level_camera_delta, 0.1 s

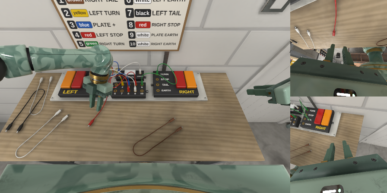R 404 394 280, -24 79 56, 91 -1 41, 26. L -212 493 266, -26 83 -50, 88 -1 -48, 26. Base. Head 0 57. Camera 605, 0 84 54, 100 0 0

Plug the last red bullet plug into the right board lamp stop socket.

R500500500 L486512490484500508500 B500500500
